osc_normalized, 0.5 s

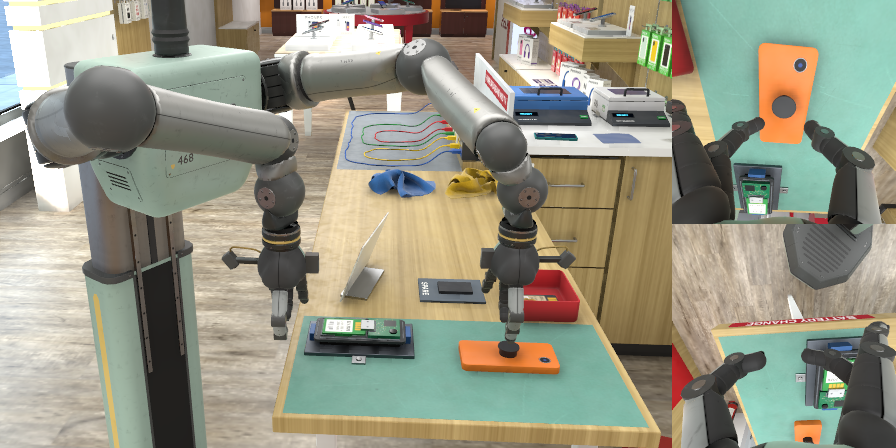R 396 -92 79, 0 0 -100, -57 82 0, 36, tips 0 -28 129, 23 94 137, 0 26 131, -23 94 137. L 672 155 73, -1 0 -100, 57 -82 0, 46, tips 0 33 145, 23 -103 129, 0 -30 147, -23 -102 129. Base. Camera 1077 -820 651, -58 73 -37, 79 62 0

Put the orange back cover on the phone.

[-0.096, -0.256, 0.027, 0.000, 0.000, 0.000, 0.42, 0.000, 0.000, 0.000, 0.000, 0.000, 0.000, 0.000, 0.000, 0.000, 0.000, 0.000, 0.000, 0.021, -0.008, -0.112, 0.000, 0.000, 0.000, 0.27, 0.000, 0.000, 0.000, 0.000, 0.000, 0.000, 0.000, 0.000, 0.000, 0.000, 0.000, 0.000, 0.000, 0.000, 0.000]
